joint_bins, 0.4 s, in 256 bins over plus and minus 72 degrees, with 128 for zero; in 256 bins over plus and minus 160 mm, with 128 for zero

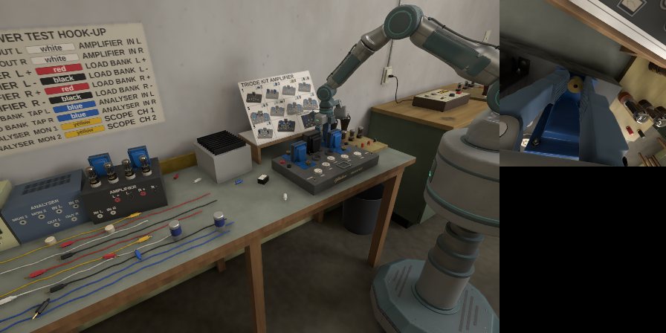R joints -1 54 87 -6 39 -163, 650 -11 55, 0 -7 -100, -19 -98 7, 24. Torso joints 253. Base. Camera 107 1128 589, 61 -63 -49, -74 -67 -7

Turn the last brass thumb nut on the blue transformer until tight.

128 129 126 131 132 174 33 128 128 128 128
